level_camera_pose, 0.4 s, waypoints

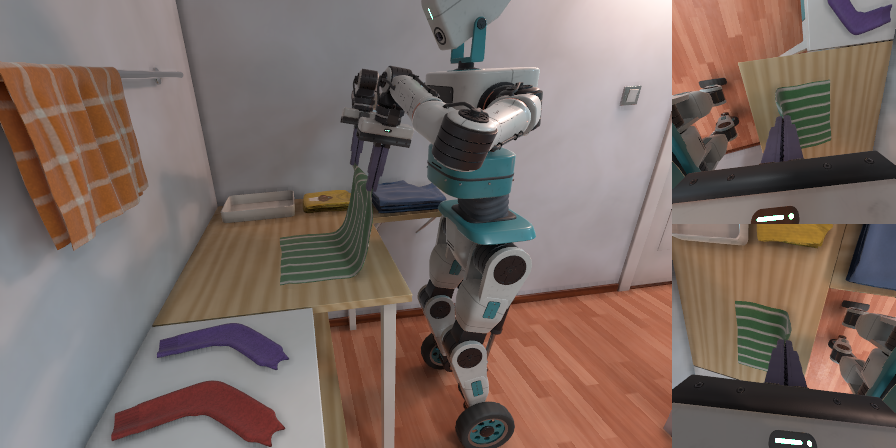R 46 277 1161, -21 97 -13, 97 22 11, 2. L 78 277 882, -23 97 7, -97 -23 -12, 2. Base. Camera 1322, -2 40 92, 100 6 0
R512569540479597487597522511002 L520569470477597507403477488002 B500500500

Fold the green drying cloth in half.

R504577540482598488597519512000 L513577470480598506403481488000
